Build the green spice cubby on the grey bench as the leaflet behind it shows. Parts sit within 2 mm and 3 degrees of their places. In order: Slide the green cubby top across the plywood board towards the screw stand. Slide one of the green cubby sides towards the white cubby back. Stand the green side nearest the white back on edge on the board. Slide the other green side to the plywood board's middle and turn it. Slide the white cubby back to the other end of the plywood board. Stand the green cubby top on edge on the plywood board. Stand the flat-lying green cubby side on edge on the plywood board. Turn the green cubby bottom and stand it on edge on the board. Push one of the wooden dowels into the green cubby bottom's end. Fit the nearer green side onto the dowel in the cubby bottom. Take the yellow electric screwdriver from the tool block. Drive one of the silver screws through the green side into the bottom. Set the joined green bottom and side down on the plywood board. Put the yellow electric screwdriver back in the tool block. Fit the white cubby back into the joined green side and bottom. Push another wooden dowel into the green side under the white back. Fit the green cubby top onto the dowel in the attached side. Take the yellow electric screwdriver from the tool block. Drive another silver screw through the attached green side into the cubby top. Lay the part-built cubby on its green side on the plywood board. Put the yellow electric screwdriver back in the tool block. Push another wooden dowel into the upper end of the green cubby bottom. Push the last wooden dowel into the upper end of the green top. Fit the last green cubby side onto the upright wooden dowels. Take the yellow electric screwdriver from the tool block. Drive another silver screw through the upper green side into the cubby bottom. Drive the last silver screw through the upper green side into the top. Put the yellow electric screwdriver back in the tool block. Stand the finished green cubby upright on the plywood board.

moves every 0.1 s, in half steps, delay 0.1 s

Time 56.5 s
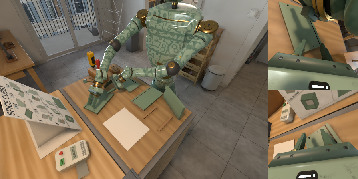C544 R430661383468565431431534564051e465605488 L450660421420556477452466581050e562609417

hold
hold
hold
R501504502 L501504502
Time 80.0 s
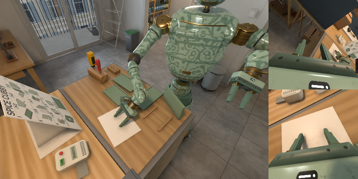C544 R477668359436568463450500587070e502613448 L608600337451560437413466534050e706576379

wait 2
R499504503
R502496504501500497492
R509484511502496499500
R521474521500492500500
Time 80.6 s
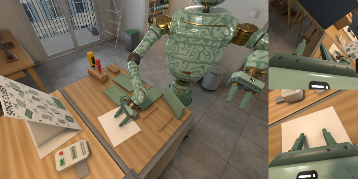C544 R477668360437568464450500587062e502613448 L608600336451560437413466534050e706576379

R541480537500484500500e467496543
R555492550500476500500
R565502556502472499500
R565504556502472499500
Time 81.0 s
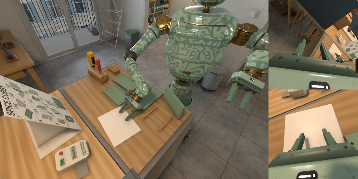C544 R486665368442568455439500579062e496613457 L608600336451560437413466534050e707576379

R554508548500476500500
R541512537499482498500
R522516521499490498500
R508514507500496500500
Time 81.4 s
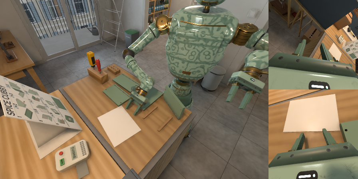C544 R497666377450568447427500568062e491613467 L608600337451560437413466534050e707576379

hold
hold
hold
R500502500
hold
